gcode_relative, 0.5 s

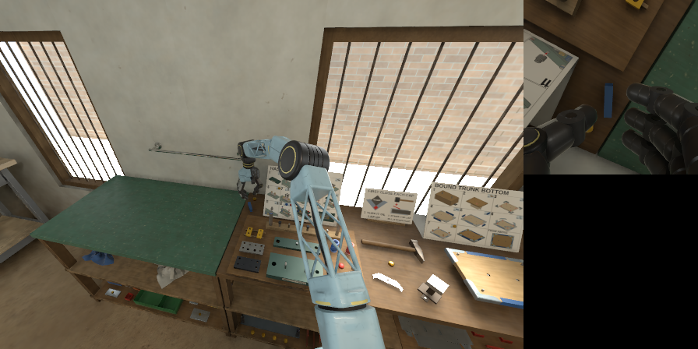R 922 61 149, -2 0 -100, -2 100 0, 30, tips 0 -28 176, 30 26 178, 0 26 178, -30 25 179. Base. Head -12 33. Camera 27 185 871, 82 -18 -55, -21 -98 0

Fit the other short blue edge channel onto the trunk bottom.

G91 G1 X1.2 Y1.1 Z-53.1 A-0.1 B0.0 C0.5 S30.1
